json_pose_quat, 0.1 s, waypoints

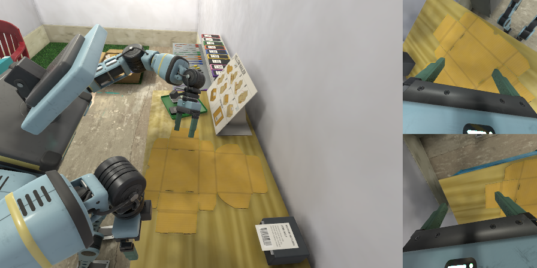R 433 -315 1043, 0 0 -100, 0 100 0, 110. L 565 81 1011, -20 -54 -82, -44 79 -42, 110. Base. Camera 533 -545 1582, 12 72 -68, 99 -10 7
{"right": {"position": [0.433, -0.315, 1.043], "rotation": [0.001, 0.000, 1.000, 0.000], "gripper": 0.110}, "left": {"position": [0.565, 0.081, 1.011], "rotation": [0.158, 0.193, -0.933, 0.258], "gripper": 0.110}, "base": [0.000, 0.000, 0.000]}

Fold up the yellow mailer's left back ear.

{"right": {"position": [0.433, -0.315, 1.042]}, "left": {"position": [0.597, 0.146, 0.997], "rotation": [0.052, 0.051, -0.990, 0.119]}}
